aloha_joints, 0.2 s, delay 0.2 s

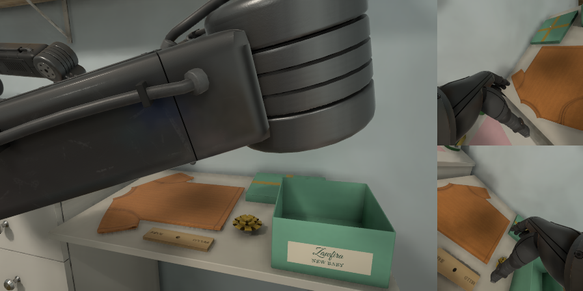R joints 117 56 -101 121 82 -66 49, 488 -151 182, 0 0 -100, 93 36 0, 81, tips 13 -10 103, 18 89 104, 3 90 105, -11 90 102, -24 88 86. L joints 133 51 -111 129 82 -75 78, 451 152 206, 0 0 -100, -100 0 0, 81, tips 13 10 103, 18 -89 104, 3 -90 105, -11 -90 102, -24 -88 86. Torso joints 576. Base. Camera 78 -526 326, 76 61 -22, 62 -78 -2
[2.321, 0.893, -1.936, 2.245, 1.439, -1.309, 1.359, 1.00, 0.013, 0.010, 0.103, 0.018, -0.089, 0.104, 0.003, -0.090, 0.105, -0.011, -0.090, 0.102, -0.024, -0.088, 0.086, 2.035, 0.973, -1.758, 2.109, 1.429, -1.149, 0.847, 1.00, 0.013, -0.010, 0.103, 0.018, 0.089, 0.104, 0.003, 0.090, 0.105, -0.011, 0.090, 0.102, -0.024, 0.088, 0.086, 0.576, 0.000, 0.000, 0.000]

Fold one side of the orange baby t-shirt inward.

[2.342, 0.918, -1.918, 2.311, 1.459, -1.338, 1.394, 1.00, 0.013, 0.010, 0.103, 0.018, -0.089, 0.104, 0.003, -0.090, 0.105, -0.011, -0.090, 0.102, -0.024, -0.088, 0.086, 2.036, 0.974, -1.757, 2.110, 1.429, -1.150, 0.847, 1.00, 0.013, -0.010, 0.103, 0.018, 0.089, 0.104, 0.003, 0.090, 0.105, -0.011, 0.090, 0.102, -0.024, 0.088, 0.086, 0.576, 0.016, 0.000, 0.000]
